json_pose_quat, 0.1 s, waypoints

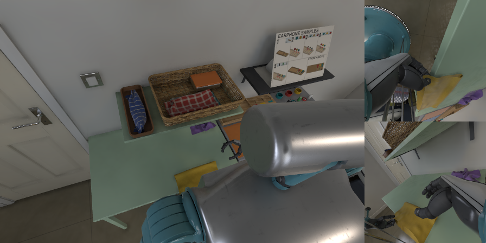R 306 -184 160, -29 87 -41, 95 32 0, 44, tips 15 18 124, 21 76 126, 4 76 125. L 212 113 -1, 79 -61 0, 3 4 100, 0, tips 15 -43 122, 21 -55 124, 4 -54 123. Base. Camera -12 260 1095, 53 -24 -81, -33 -94 6
{"right": {"position": [0.306, -0.184, 0.160], "rotation": [0.440, -0.491, -0.681, -0.318], "gripper": 0.044, "thumb": [0.015, 0.018, 0.124], "index": [0.021, 0.076, 0.126], "middle": [0.004, 0.076, 0.125]}, "left": {"position": [0.212, 0.113, -0.001], "rotation": [0.642, 0.626, 0.329, 0.296], "gripper": 0.000, "thumb": [0.015, -0.043, 0.122], "index": [0.021, -0.055, 0.124], "middle": [0.004, -0.054, 0.123]}, "base": [0.000, 0.000, 0.000]}

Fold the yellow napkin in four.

{"right": {"position": [0.306, -0.184, 0.159], "rotation": [0.441, -0.490, -0.682, -0.317], "gripper": 0.043, "thumb": [0.015, 0.019, 0.124]}, "left": {"position": [0.212, 0.113, -0.002], "rotation": [0.642, 0.627, 0.328, 0.296], "thumb": [0.018, -0.058, 0.116], "index": [0.020, -0.042, 0.120], "middle": [0.005, -0.049, 0.122]}, "base": [0.000, 0.001, 0.000]}
